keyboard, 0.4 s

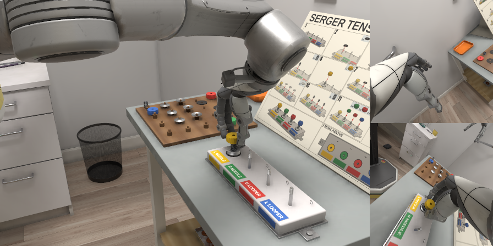R 86 336 674, 1 100 0, -38 0 93, 31, tips 15 27 134, 26 75 135, 7 74 136, -11 44 71. L -96 135 1251, 0 100 0, -97 0 -24, 104, tips 9 10 133, 25 -112 135, 6 -113 135, -11 -113 131. Base. Camera 1222, -2 41 91, 100 4 0

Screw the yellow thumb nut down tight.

R> w1 q48 x1
